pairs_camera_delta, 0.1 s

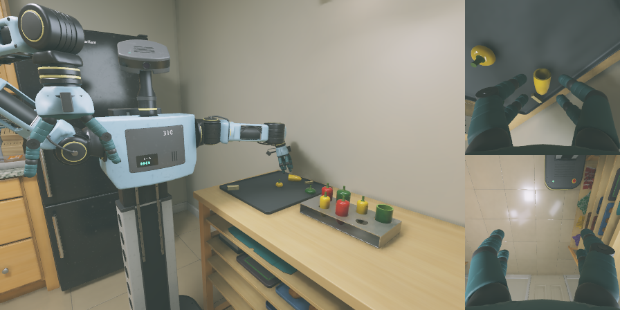R -293 11 450, 1 97 23, 80 -15 58, 112, tips 19 -66 131, 19 66 131, -19 66 131, -19 -66 131. L 311 77 1360, 31 94 12, 34 -22 91, 47, tips 19 32 131, 19 -31 131, -19 -32 131, -19 31 131. Base. Camera 1330, -1 -97 -23

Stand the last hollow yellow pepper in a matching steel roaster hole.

R: position x=+0 y=+0 z=+0 | L: position x=+0 y=+10 z=+2 grip=+1 thumb thumb_x=+0 thumb_y=+0 thumb_z=+0 index index_x=+0 index_y=+0 index_z=+0 middle middle_x=+0 middle_y=-1 middle_z=+0 ring ring_x=+0 ring_y=+0 ring_z=+0
